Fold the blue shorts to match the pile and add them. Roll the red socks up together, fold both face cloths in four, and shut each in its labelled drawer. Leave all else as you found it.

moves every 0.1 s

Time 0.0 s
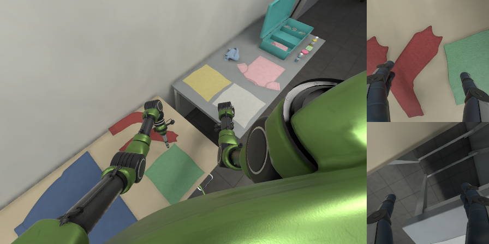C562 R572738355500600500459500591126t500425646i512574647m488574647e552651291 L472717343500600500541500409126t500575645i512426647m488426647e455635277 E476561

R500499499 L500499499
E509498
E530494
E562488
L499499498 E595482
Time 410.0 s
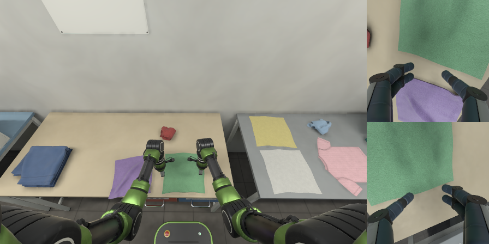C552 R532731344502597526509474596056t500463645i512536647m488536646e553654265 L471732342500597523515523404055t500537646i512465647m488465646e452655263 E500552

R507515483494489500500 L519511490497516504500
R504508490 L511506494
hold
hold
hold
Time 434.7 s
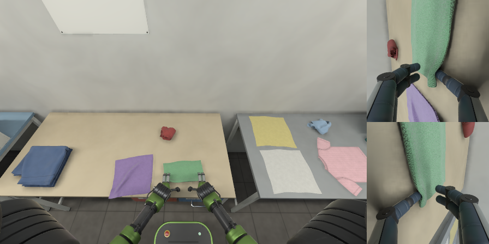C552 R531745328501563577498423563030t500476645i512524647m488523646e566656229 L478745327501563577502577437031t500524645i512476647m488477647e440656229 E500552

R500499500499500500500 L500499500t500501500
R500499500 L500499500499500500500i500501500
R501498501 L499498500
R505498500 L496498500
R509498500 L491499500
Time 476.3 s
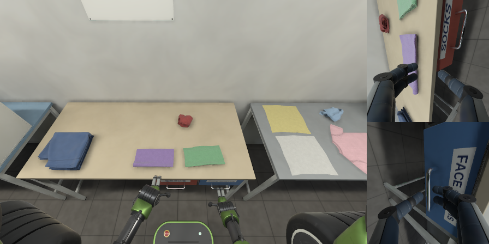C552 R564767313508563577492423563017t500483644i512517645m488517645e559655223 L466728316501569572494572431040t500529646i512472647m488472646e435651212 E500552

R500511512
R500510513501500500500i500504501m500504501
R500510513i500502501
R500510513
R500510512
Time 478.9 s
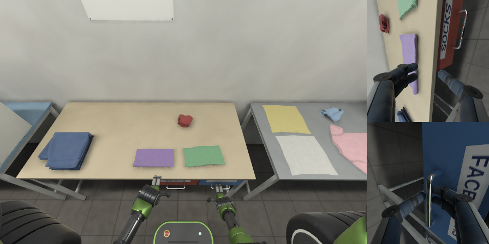C552 R564774320508561579491422562009t500488644i512513645m488514645e559657235 L466728316501569572494572431040t500529646i512472647m488472646e435651211 E500552

Rt500498502i500501501m500500501
Rt500507497i500494498m500494498
Rt500499502i500500501m500499501
Rt500504498i500496499m500497499
Rt500511495i500491497m500491497
Rt500500501i500500501m500500501
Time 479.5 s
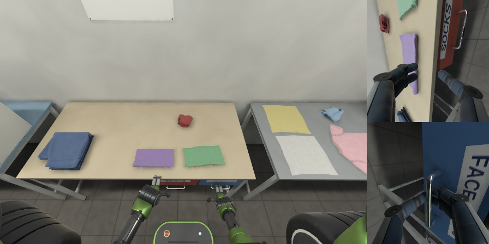C552 R564774320508561579491422562000t500495642i512506644m488507644e559657235 L466728316501569572494572431040t500529646i512472647m488472646e435651211 E500552

Rt500505499i500496499m500496499
Rt500514493i500489495m500489495
Rt500523485i500481490m500481490
Rt500520487
Rt500519488m500485493
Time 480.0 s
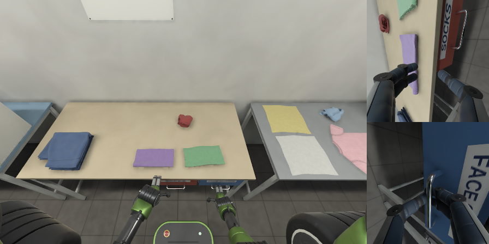C552 R563774320508561579491422562000t500498641i512502643m488503643e558657236 L466728316501569572494572431040t500529646i512472647m488472646e435651211 E500552

hold
Rm500486493
hold
Rm500486492
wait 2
R500498497
R500498495
R500498492
R500498491
R500498489
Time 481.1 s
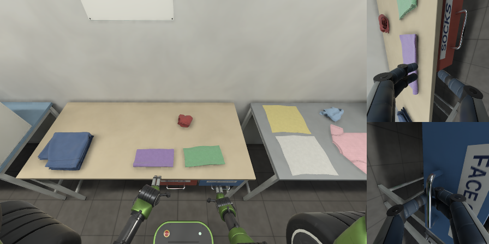C552 R563774319508561579491422562000t500498641i512502643m488503643e559657235 L466728316501569572494572431040t500529646i512472647m488472646e435651211 E500552

R500498488
R500498488
R500498489
R500498490
R500498491
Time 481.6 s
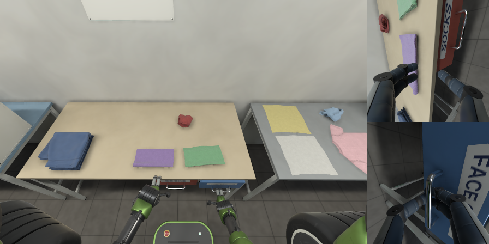C552 R564774316508561579491422562000t500498641i512502643m488503643e559657232 L466728316501569572494572431040t500529646i512472647m488472646e435651211 E500552

R500498491
R500498490500499501500
R499498490
R500498490
R500498491499500500500
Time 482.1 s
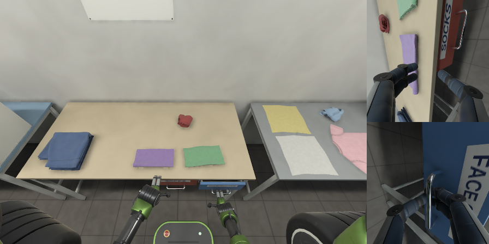C552 R563774313507561579491422562000t500498641i512502643m488502643e558656229 L466728316501569572494572431040t500529646i512472647m488472646e435651211 E500552

R500498491
R499498491
R500498490499501500500
R500498490
R500498490499500500500
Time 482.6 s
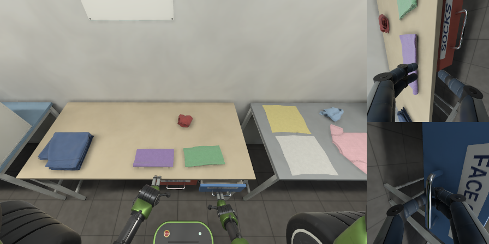C552 R563774310507562578492423563000t500498641i512502643m488503643e559656227 L466728316501569572494572431040t500529646i512472647m488472646e435651211 E500552

R500498491499500500500
R500498491
R500498490499500500500
R500498490499500500500
R500498490
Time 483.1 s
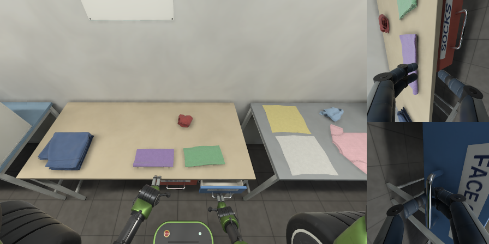C552 R563774306507564577492424564000t500498641i512502643m488503643e559655224 L466728316501569572494572431040t500529646i512472647m488472646e435651211 E500552

R500498491499500500500
R500498491
R499498491499500500500
R500498490
R500498490499500500500
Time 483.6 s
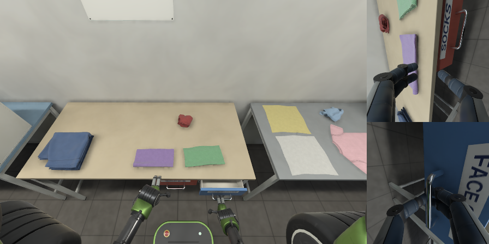C552 R563774303507564576492424565000t500498641i512502643m488502643e559655222 L466728316501569572494572431040t500529646i512472647m488472646e435651211 E500552

R500498490
R500498491499500500500
R500498491499500500500
R500498491
R500498491499501500500
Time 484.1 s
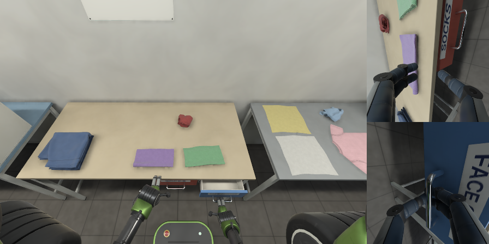C552 R563774300507565575492425566000t500498641i512502643m488502643e559654220 L466728316501569572494572431040t500529646i512472647m488472646e435651211 E500552

R500498490498501500500
R500498490
R499498490
R500498491
R500498491499500500500
